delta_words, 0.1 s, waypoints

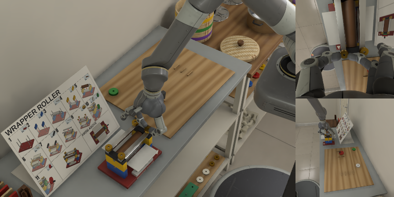R -20 1254 1071, -10 99 -6, -67 -2 74, 17, tips 0 -22 158, 30 103 173, 0 18 159, -30 103 172. Base. Camera 1397, -1 71 70, 100 2 0

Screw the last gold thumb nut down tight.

R left 1 down 2 near 3 tipnear 4 cw 38 tipright 2 close 14t500508496i500494503m500488495r500495502 B500500500
